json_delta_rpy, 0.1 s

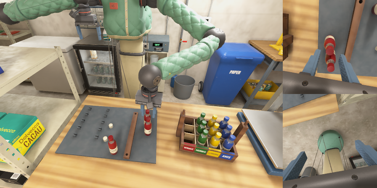R 488 -95 398, 0 0 -100, 0 -100 0, 110. L 828 310 162, 0 0 -100, -7 -100 0, 42. Base. Camera 1276 359 643, -77 -14 -62, -18 98 -1

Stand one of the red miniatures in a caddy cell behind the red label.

{"left": {"position": {"x": -0.2, "y": 0.2, "z": -5.4}}}
